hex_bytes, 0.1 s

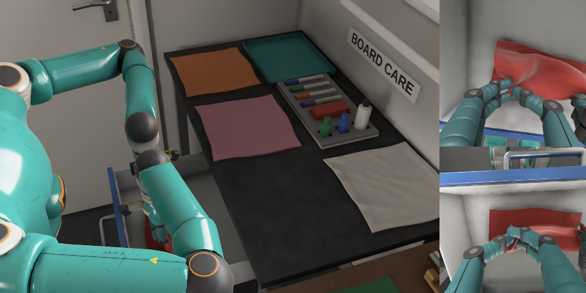R -148 852 610, -3 100 0, -31 -1 95, 0, tips 0 -5 143, 12 -1 142, -12 9 146. L -181 853 734, 0 100 0, 42 0 -91, 0, tips 0 6 143, 12 -9 146, -12 -7 145. Base. Camera 1622, -1 68 73, 100 1 0

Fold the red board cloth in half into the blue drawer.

7D58007D18007F4801FFF8008008008008008008008008008298057D3804801808FFF800800800800800800800800800800800800
